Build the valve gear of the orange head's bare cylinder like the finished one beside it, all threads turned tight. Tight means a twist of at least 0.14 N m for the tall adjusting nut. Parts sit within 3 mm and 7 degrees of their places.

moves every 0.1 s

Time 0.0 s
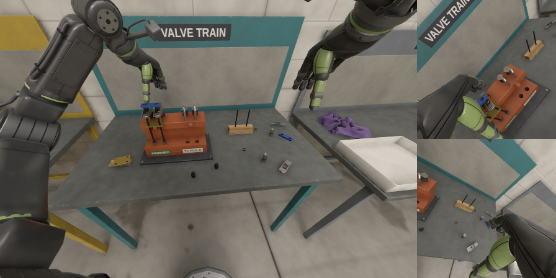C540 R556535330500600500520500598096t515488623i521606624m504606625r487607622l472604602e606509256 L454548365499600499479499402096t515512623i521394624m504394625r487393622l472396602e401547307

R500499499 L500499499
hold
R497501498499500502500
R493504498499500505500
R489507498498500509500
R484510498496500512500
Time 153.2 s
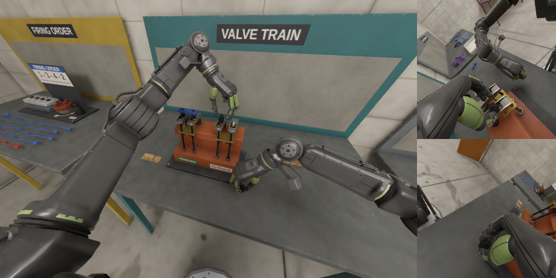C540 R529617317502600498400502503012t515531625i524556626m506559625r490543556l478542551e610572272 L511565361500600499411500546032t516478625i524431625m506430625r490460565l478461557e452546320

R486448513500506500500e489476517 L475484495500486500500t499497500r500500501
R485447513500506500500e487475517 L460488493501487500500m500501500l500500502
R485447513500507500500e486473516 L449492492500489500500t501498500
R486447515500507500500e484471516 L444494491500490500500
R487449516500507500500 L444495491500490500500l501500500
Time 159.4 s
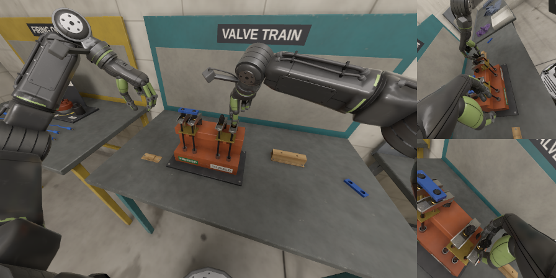C540 R521570356502600497510503600026t515526624i523568626m506568625r490541564l478540558e582529288 L444555352499600500400499495028t515475624i524432625m506431625r490460566l479461559e395552303

R496499491501500500500r500500502l501500501
R513499495m500496499r500499501
R525499495m500494499r500499501
R527499496m499492498l500499501
R517499507
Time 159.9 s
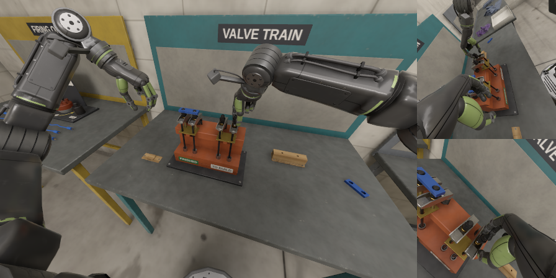C540 R527570354501600498509502600029t515526624i525573626m507567625r490540566l479539559e588529285 L444555352499600500400499495028t515475624i524432625m506431625r490460566l479461559e395552302

R504500519i499493499m500499500
R491500516i500497499m500502500
R484500506i500499500m500502501
R483499501t501500500i500501500
R482499499t506503500
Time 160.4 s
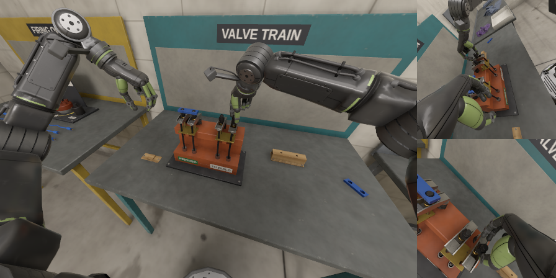C540 R522570360502600497509502600031t510521625i524567625m506567625r490540566l478539560e581530289 L444555352499600500400499495028t515475624i524432625m506431625r490460566l479461559e395552303

R486499489t507506500e493495501
R492499479t505506500e503493496
R506499482t500501500e511496494
R520498491
R527499495
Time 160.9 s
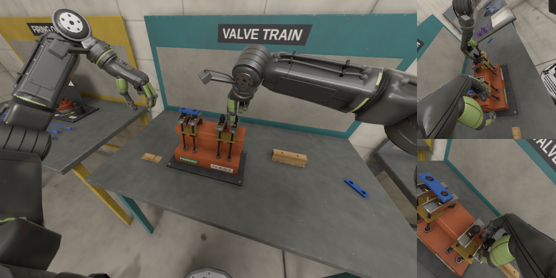C540 R522569355502600499509501600028t516527625i524567625m507573627r490540566l478539560e584528287 L444555352499600500400499495028t515475624i524432625m506431625r490460566l479461559e396552303

R527500496m499494498
R516500508m500495498
R503500519i499493499m500499499
R491499515i499497500
R484499505i500499500
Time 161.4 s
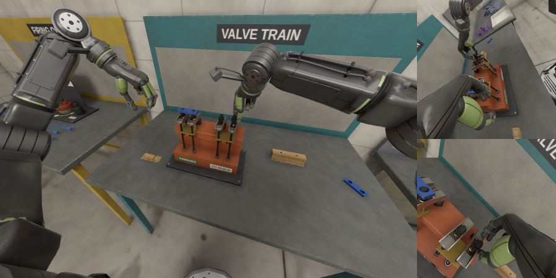C540 R526570360501600498509502600025t514526625i524566625m506567625r490540566l478539560e583530288 L444555352499600500400499495028t515475624i524432625m506431625r490460566l479461559e395552303

R483499501i500501500
R483500499
R486500489t506506500e493495501
R491499479t504506499
R506498482t501502500
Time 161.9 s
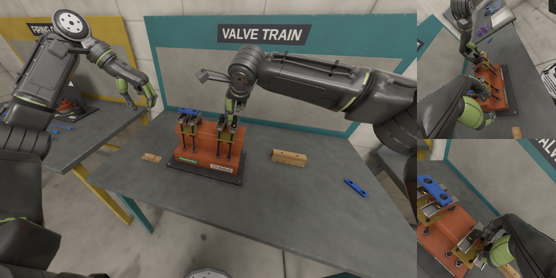C540 R518570356502600498509502600025t516527625i524567625m506567625r490540566l478539560e580528289 L444555352499600500400499495028t515475624i524432625m506431625r490460566l479461559e395552302

R520498491t499500500
R528499495
R527499496t499499500
R516499508m499495499
R503500519i499493499m500499500
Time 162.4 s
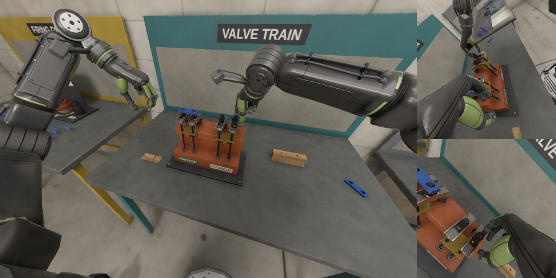C540 R528570356501600498510502600027t515527625i524569626m506567625r490540566l478539560e587529286 L444555352499600500400499495028t515475624i524432625m506431625r490460566l479461559e395552303

R491500516
R484500505i500499500
R483499501i500501500
R483499500e484497505
R486499489t506506499e493495501
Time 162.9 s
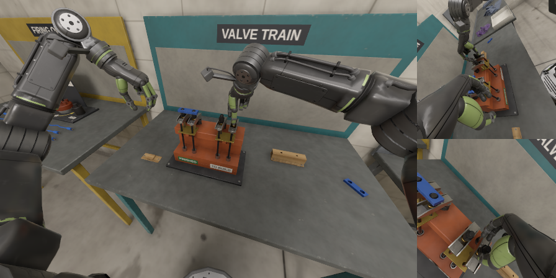C540 R521570361502600498509502600030t513522625i524567625m506567625r490540566l478539560e579529290 L444555352499600500400499495028t515475624i524432625m506431625r490460566l479461559e395552303

R491499478t504506499e503495497
R506498482t501502500e512497494
R520498492t499500500
R527499495
R527500496t499499500
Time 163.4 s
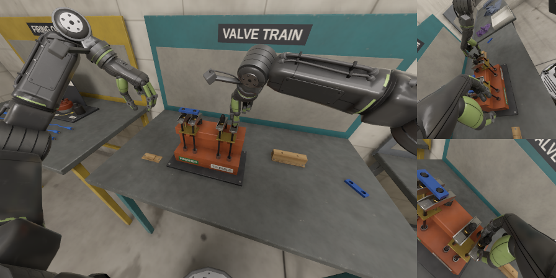C540 R524570354501600498509501600029t516527624i525570626m507571626r490540566l478539560e586528286 L444555352499600500400499495028t515475624i524432625m506431625r490460566l479461559e396552302

R516500508m499495499
R503500519i498493499m500499500
R491499515i499497499
R485500505i500499500m500501500
R483500501i500501500
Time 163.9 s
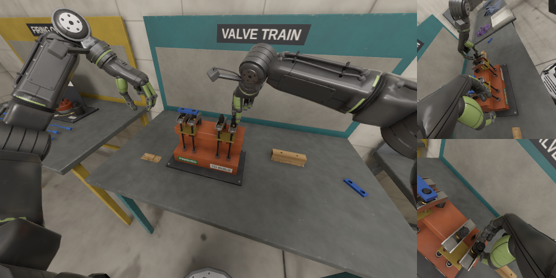C540 R525570360502600498510502600028t511524624i523566625m506567625r490540566l478539560e582530289 L444555352499600500400499495028t515475624i524432625m506431625r490460566l479461559e395552303

R484500501
R496499495t506506499
R509499488t504507499e512496494
R511498489t501502500
R506498493t499500500
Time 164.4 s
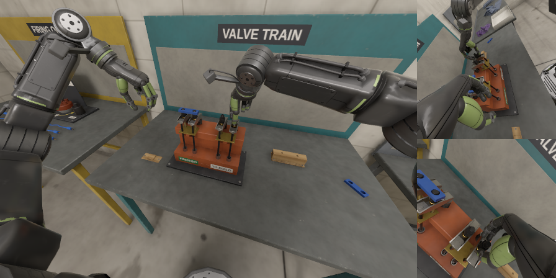C540 R523570358502600498510502600025t516528624i523567625m506567625r490540566l478539560e583529288 L444555352499600500400499495028t515475624i524432625m506431625r490460566l479461559e395552303

hold
hold
R489500495
R483500490
R496499492500500500500
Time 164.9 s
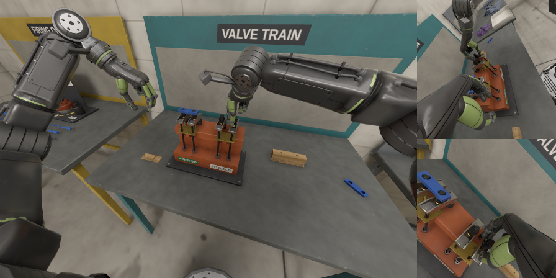C540 R519571356502600498510502600027t515527624i523567625m506570626r490540566l478539560e581528288 L444555352499600500400499495028t515475624i524432625m506431625r490460566l479461559e395552302

R514499495
R525499495m500495499
R526499496
R517499508m500494499
R504500519i499494499m500499500
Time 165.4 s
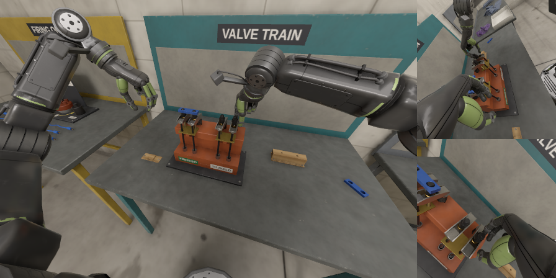C540 R528570356501600498510502600026t515527624i524569625m506566625r490540566l478539560e587530286 L444555352499600500400499495028t515475624i524432625m506431625r490460566l479461559e395552303

R491500515m500501500
R485500505i500499500e483496506
R483499501e484496505
R482499500t505503500
R485499490t507506500
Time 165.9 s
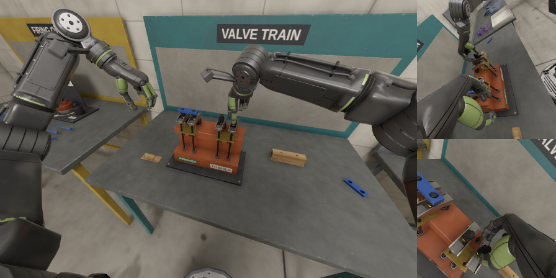C540 R520571361502600498509502600030t513522625i523567625m506567625r490540566l478539560e579529290 L444555352499600500400499495028t515475624i524432625m506431625r490460566l479461559e395552303

R492499479t504506500
R507499481t501502500
R520498491t499500500
R527498495
R526499496m499494499
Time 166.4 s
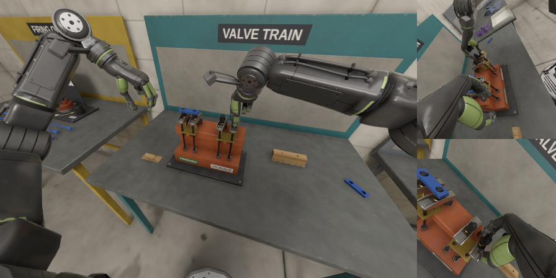C540 R524570354501600498509502600028t516527624i524570626m507570626r490540566l478539560e586529286 L444555352499600500400499495028t515475624i524432625m506431625r490460566l479461559e395552302

R516500508m499495499
R503500519i499494499m500499500e487501507
R491500516
R485499505m500501500
R483500501i500501500m500501500
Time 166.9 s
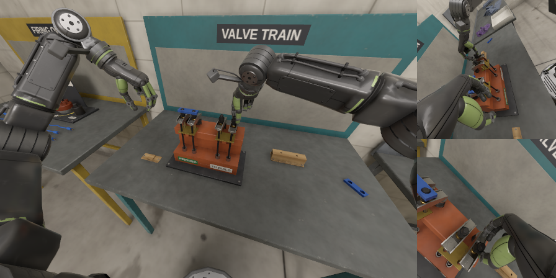C540 R525571360502600497510502599028t510524624i524567625m506567625r490540566l478539560e582530289 L444555352499600500400499495028t515475624i524432625m506431625r490460566l479461559e395552303

R482500500i500501500
R485499490t507506499 L501499499
R491499479t505507499
R506498481t501502500
R520498491t499500500
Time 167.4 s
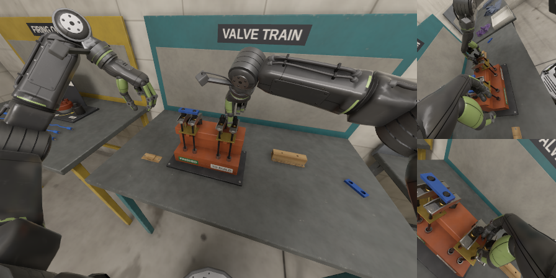C540 R519571355502600498509502600026t517528624i524568625m507569626r490540566l478539560e582529288 L444555352499600500400499495028t515475624i524432625m506431625r490460566l479461559e395552302

R527498495
R526499496m499494498e516500492
R516499508t499499500m500495499
R503499519i499494499m500499500
R491500515
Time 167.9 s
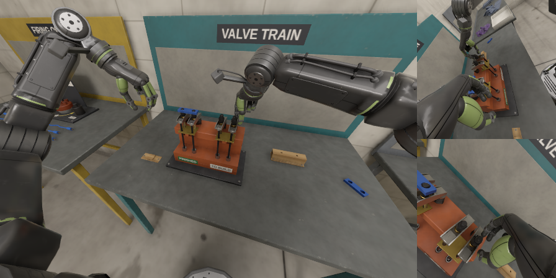C540 R527570359501600498510502600026t515526624i524568625m506566625r490540566l478539560e585530287 L444554352499600500400499496028t515475624i524432625m506431625r490460566l479461559e395552303

R484500505i500499500
R483499501
R483499500t505503500
R485499490t507506500
R491499479t505507499
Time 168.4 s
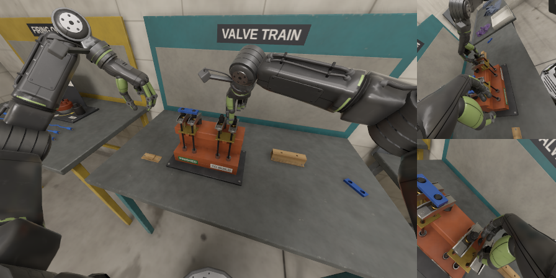C540 R519571359502600498510502600027t515525624i524567625m506567625r490540566l478539560e579529290 L444555352499600500400499495028t515475624i524432625m506431625r490460566l479461559e395552303

R506498482t501502500e512494493
R520498491t499500500
R527499495
R527500496
R517500508m500495498
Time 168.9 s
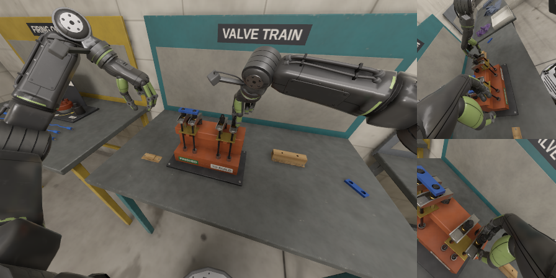C540 R527571354501600498510502600028t516527624i525572626m506568626r490540566l478539560e588529285 L444555352499600500400499495028t515475624i524432625m506431625r490460566l479461559e395552302

R504500519m500499500
R491499516
R484499505
R482499501
R482499499
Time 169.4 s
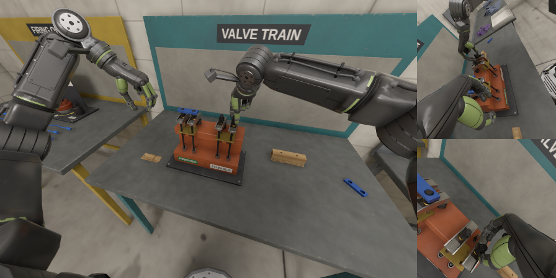C540 R523571361502600497510502600031t510521625i524567625m506567625r490540566l478539560e580530289 L444555352499600500400499495028t515475624i524432625m506431625r490460566l479461559e395552303

R485499489t507506500
R491499479t504507499e503495497
R506499482t501502500e511495494
R520498491t499500500
R527498495
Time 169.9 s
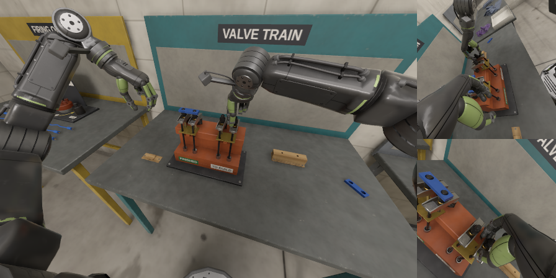C540 R522571355501600498509501600028t516527624i524567625m507573627r490540566l478539560e584528287 L444555352499600500400499495028t515475624i524432625m506431625r490460566l479461559e396552303

R526499495499499500500m499494498
R509500502500493500500m499494498
R494500509500484500500i497492499
R489499507500469500500i499495499m500501500
R495499503500459500500i499496499m500501500
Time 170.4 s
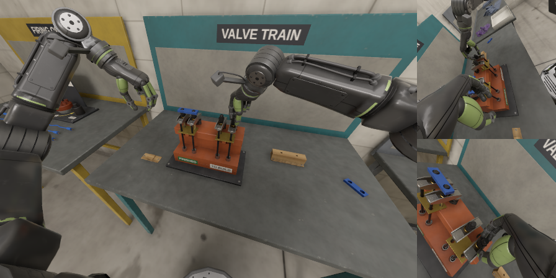C540 R523571357502600497483503599025t515527625i523567625m506566625r490540566l478539560e588533287 L444555352499600500400499496028t515475624i524432625m506431625r490460566l479461559e395552303

R501499501501470501500i500500499e510513499
R503499499501488501500i500501500
R501498498
hold
R500499499500498500500
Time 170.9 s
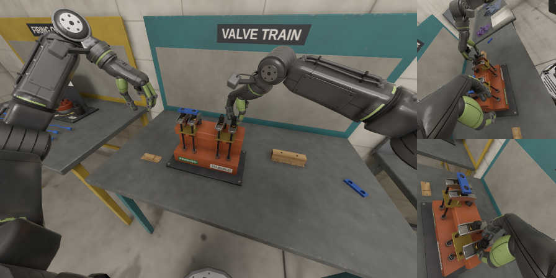C540 R523571357501600498457502590026t515527625i523567625m506567625r490540566l478539560e590536287 L444555352499600500400499495028t515475624i524432625m506431625r490460566l479461559e395552303

R501499499500485500500
R502499499500472500500
R503500499500477500500
hold
R500498498500498500500
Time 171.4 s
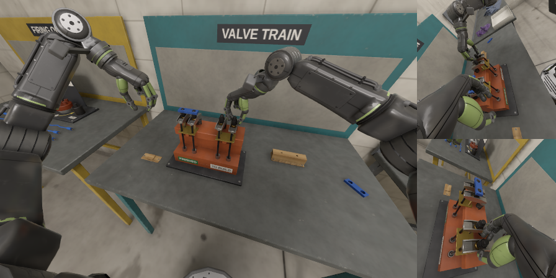C540 R523571357502600498433503574026t515527625i523567625m506567625r490540566l478539560e590540288 L444555352499600500400499495028t515475624i524432625m506431625r490460566l479461559e395552303

R500498498
hold
hold
hold
R502499499
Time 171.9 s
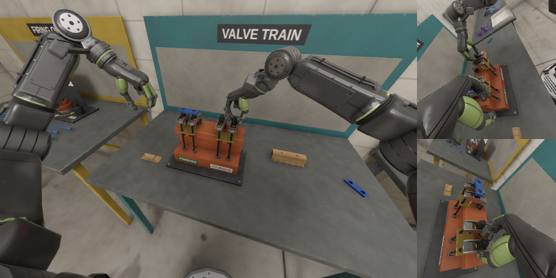C540 R523571358502600497432503574026t515527625i523567625m506567625r490540566l478539560e590540288 L444555352499600500400499495028t515475624i524432625m506431625r490460566l479461559e395552303

R503499498
hold
hold
hold
R499500499t500506500i500496500m500496500
R498500498
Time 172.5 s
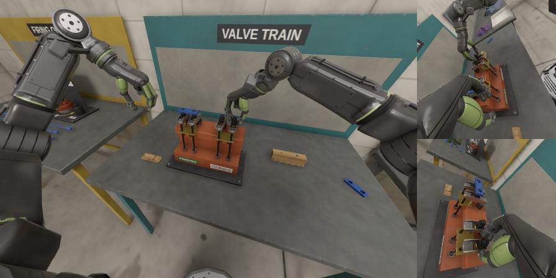C540 R523571357502600497432503574021t515529625i523565625m506566625r490540566l478539560e590540288 L444555352499600500400499495028t515475624i524432625m506431625r490460566l479461559e395552303

Rm500496500
R500499498501502500500t500505500i500496500m500496500
R501499498501513499500t500500499i500496500m500496500
R501499498500525499500i500496500m500496500
R500499498500531500500t501506498i500499499m500499499e495482498
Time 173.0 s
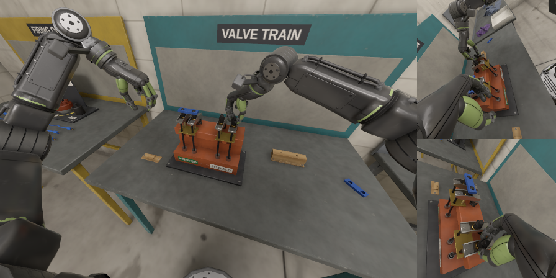C540 R523571357502600498453503588015t515531624i524561626m506561625r490540566l478539560e591538287 L444555352499600500400499495028t515475624i524432625m506431625r490460566l479461559e395552303

R500499498500531500500t502515496i499495498m500496498r500500498l501501498
R500499498500531500500t502518495i499495498m500495497r500500497
R500499499500532500500t504519494i499493498m500494497l501501497
R499499500500532500500t506519494i499492498m500492497r500500497l501500497
R499499500500532500500t508521493i498491497m499491496r500500497e476487505
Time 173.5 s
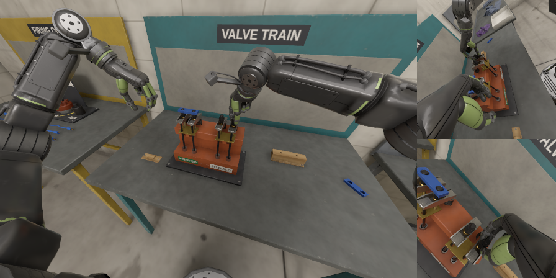C540 R523571357502600498510502599012t510534624i524559625m506562625r490540562l479540556e584530288 L444555352499600500400499495028t515475624i524432625m506431625r490460566l479461559e395552303

R500500500500532500500i498493497l500500498
R500500499500533499500t511522493m499490496r500500497l500500498
R501500499500533499500l500500498
R501500499500530500500
R503500499500519500500t507520492m500487494r500501498l500501498
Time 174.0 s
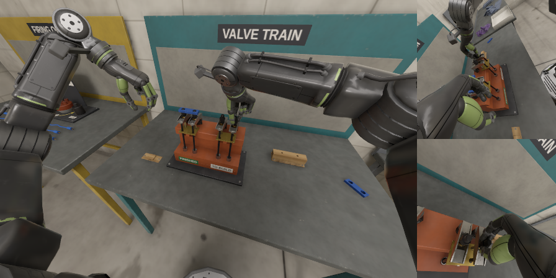C540 R523571357502600498561500579011t513535624i523558624m506564625r490540559l479540553e571526291 L444555352499600500400499495028t515475624i524432625m506431625r490460566l479461559e396552303

R503500498
R503500498500502500500e495497500
Rt508520493i499495499r499501498l500501499
hold
R503500498499503500500t509524490i498494498m499485493l500501499
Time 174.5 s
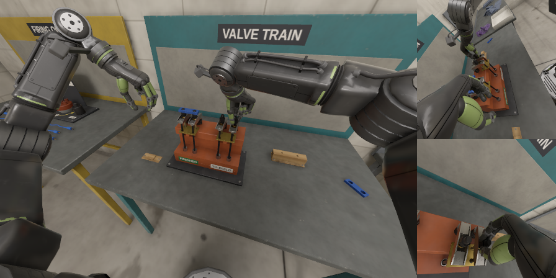C540 R523571357502600499564500577011t513534624i524558624m507563625r490542556l478541551e569525291 L444555352499600500400499495028t515475624i524432625m506431625r490460566l479461559e396552303

R503500498499515500500t509527488i498492497m498483492r500502499
R502501498500525500500t509528488
R502501498500520499500
R503500498t510527488
hold
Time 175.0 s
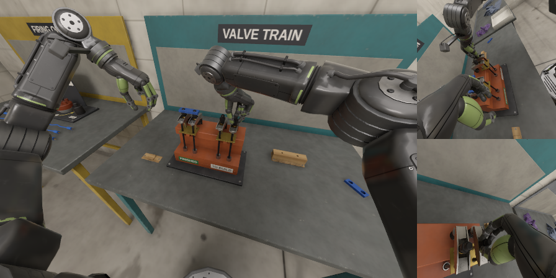C540 R523571357503600498581499558009t512536623i524558624m504562625r490543556l478542551e561526292 L444555352499600500400499495028t515475624i524432625m506431625r490460566l479461559e396552303

hold
R504500498500515500500
R504501498500527500500t512527488i497491496
R504501498499521500500
hold
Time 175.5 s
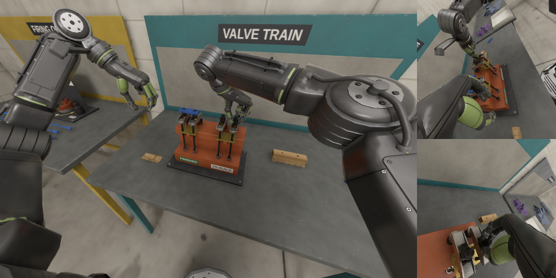C540 R523571357502600498593499536008t510536623i524557624m504562625r490543556l478542551e554528293 L445555352499600500400499495028t515475624i524432625m506431625r490460566l479461559e396552302

hold
R504500496500502500500t516527488
hold
hold
R504501497499515500500
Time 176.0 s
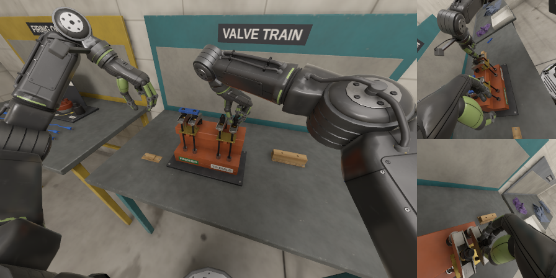C540 R523571357502600499594498533008t511536623i524557624m504562624r490543556l478542551e553528293 L445555352499600500400499495028t515475624i524432625m506431625r490460566l479461559e396552302

R505502497499527500500e461509500
R505501497499521500500e468506499
R504501496500509500500t517528487
hold
hold
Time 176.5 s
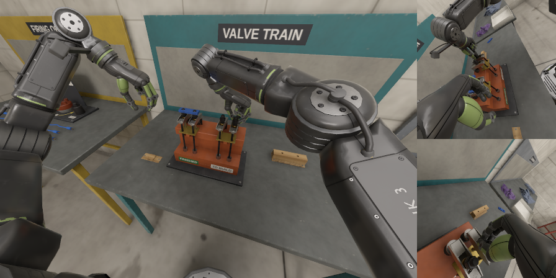C540 R524571358503600498600498510000t527548619i523556623m504558623r490543556l478542551e543529293 L445555352499600500400499495028t515475624i524432625m506431625r490460566l479461559e396552302

Rt499512495i499495499m501487495
Rt495494503i500497499m500502500
Rt493486506i501500500m499510504
Rt493484505i501502499m499512503
Rt492478506i501505500m499512503r500499501l500499501
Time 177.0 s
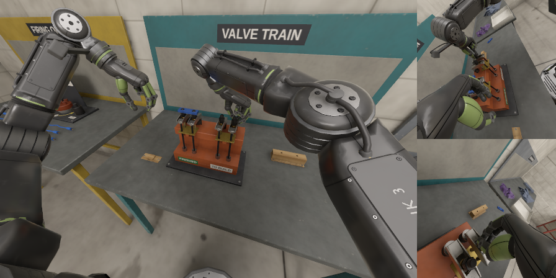C540 R524571358503600499600497509000t528547619i523557623m504563624r490543556l478542551e542530293 L444555352499600500400499495028t515475624i524432625m506431625r490460566l479461559e395552302

Rt489478505i501507501m501505501r500499502
Rt487474505i500508502m502502501r500498506l501498505
Rt485472505i500506502m502500500r500499504l501499504
Rt483470504r500498507l501498504
Rt481476502m501501500r500499505l501498503
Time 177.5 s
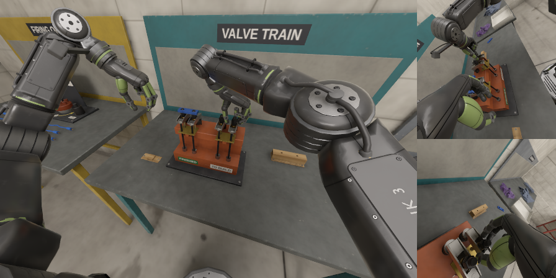C540 R523571357502600498600498509035t513516625i524566625m506567625r490540563l479539556e542530293 L444555352499600500400499495028t515475624i524432625m506431625r490460566l479461559e395552302

Rt496501500i500501500
Rt503510500r500500502l500500502
R503500500500497500500t506513500
R503500499500484500500t505509500
R501498498500470501500l500501501e538493500
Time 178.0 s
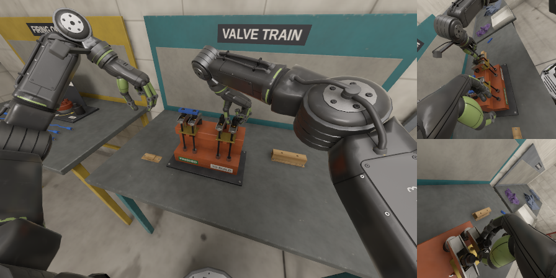C540 R524571357503600498597498525027t515525625i524567625m506567625r490540566l479538558e546528293 L444555352499600500400499495028t515475624i524432625m506431625r490460566l479461559e396552303

R501496497500461501500
R501496498500457501500
R501496498501454501500
R500497498501454501500e545499491
R501497498500455501500
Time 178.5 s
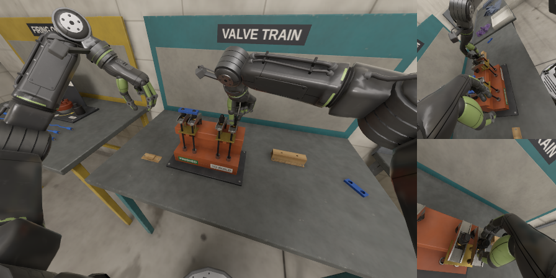C540 R523570358502600499547500588026t515526625i524567625m506567625r490540566l478539559e572526290 L444555352499600500400499495028t515475624i524432625m506431625r490460566l479461559e395552303

R501497499500455501500
R501498499500454501500
R502498499500454501500e530517493
R502497499501467501500
R502498499501485501500
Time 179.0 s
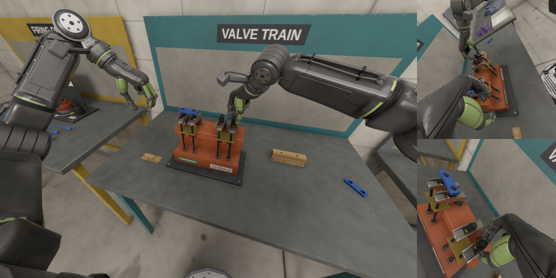C540 R523570358501600499476501597026t515526625i524567625m506567625r490540566l478539559e588532286 L444555352499600500400499495028t515475624i524432625m506431625r490460566l479461559e395552303

hold
hold
hold
hold
R501501498499500499500t500506500i500495500m500495500
